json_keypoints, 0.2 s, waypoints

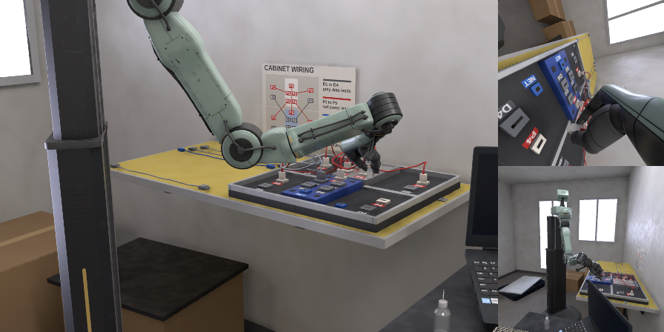R 626 47 120, 52 40 -76, -58 82 3, 5, tips 21 39 149, 21 71 150, 9 54 75, -14 51 68. Base. Camera 61 -1481 531, 15 96 -24, 99 -16 -2
{"arm": {"points": [563.9, -0.6, 211.1, 633.4, 37.0, 119.9, 619.2, 57.0, 120.6], "thumb": [20.8, 38.6, 148.6], "index": [21.3, 70.6, 150.3], "middle": [8.6, 53.8, 75.4], "ring": [-13.6, 51.4, 67.6]}, "base": [0.0, 0.0, 0.000]}

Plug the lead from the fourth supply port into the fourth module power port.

{"arm": {"points": [579.5, -27.8, 181.7, 652.0, 13.7, 94.9, 639.8, 29.5, 94.6], "thumb": [23.4, 56.8, 142.7], "index": [24.2, 52.0, 143.4], "middle": [8.5, 53.8, 75.3], "ring": [-13.6, 51.1, 67.3]}, "base": [0.1, 0.0, 0.000]}
